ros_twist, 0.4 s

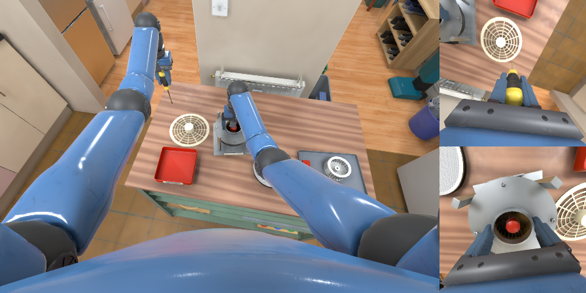R 630 -77 113, 0 0 -100, 0 100 0, 83. L 738 214 290, 0 0 -100, 1 100 0, 27. Base. Head -1 61. Camera 96 -1 873, 49 -1 -87, -2 -100 0

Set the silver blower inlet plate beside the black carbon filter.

right_twist: {linear: {x: 0.001, y: 0.000, z: 0.018}, angular: {x: 0.00, y: 0.00, z: 0.00}}
right_gripper: {position: 0.073}
left_twist: {linear: {x: 0.000, y: 0.000, z: 0.000}, angular: {x: 0.00, y: 0.00, z: 0.00}}
left_gripper: {position: 0.000}
cmd_vel: {linear: {x: 0.000, y: 0.000}, angular: {z: 0.000}}
head: {pan: 0.00, tilt: 0.00}
